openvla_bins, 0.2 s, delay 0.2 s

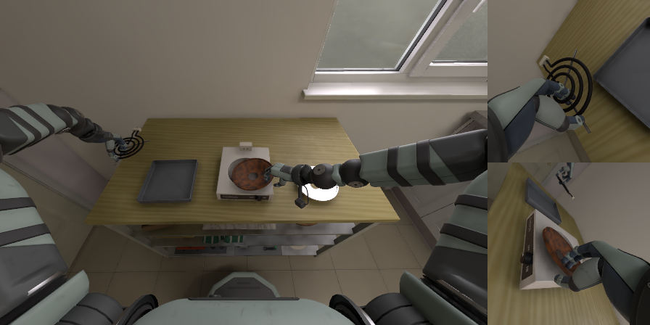R 104 71 603, -19 49 85, -76 -63 19, 22, tips 13 22 104, 20 57 105, 5 56 105, -8 34 56. L -480 -29 631, 1 82 57, 6 56 -82, 32, tips 12 -16 104, 20 -60 106, 5 -60 105, -8 -34 54. Base. Head 0 50. Camera 608, 0 -64 -77

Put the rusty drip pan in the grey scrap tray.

126 128 130 147 110 143 72 128 128 128 128 128 128 129 129 128 128 128 128 128 128 128 128 128 128 92 128 128 128 128 128 128 128 128 128 128 128 128 128 128 128 128 128
